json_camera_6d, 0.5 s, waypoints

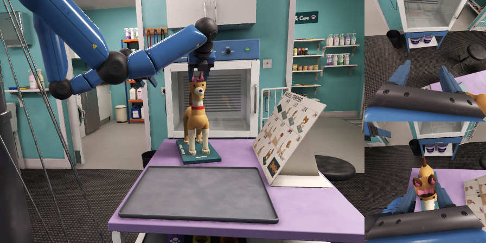R 62 -178 995, -6 53 85, 99 -6 11, 50. L -181 -203 1357, 38 47 80, 88 7 -47, 73. Base. Camera 393, -4 -98 -22
{"right": {"position": [0.062, -0.178, 0.995], "rotation": [-0.114, -0.847, 0.519, 0.992, -0.064, 0.113], "gripper": 0.050}, "left": {"position": [-0.181, -0.203, 1.357], "rotation": [0.272, -0.880, 0.389, 0.883, 0.068, -0.465], "gripper": 0.073}, "base": [0.000, 0.000, 0.000]}

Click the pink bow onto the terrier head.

{"right": {"position": [0.065, -0.227, 0.945], "rotation": [-0.114, -0.847, 0.518, 0.992, -0.065, 0.112], "gripper": 0.094}, "left": {"position": [-0.182, -0.203, 1.357], "rotation": [0.272, -0.880, 0.388, 0.883, 0.068, -0.465], "gripper": 0.073}, "base": [0.000, 0.000, 0.000]}
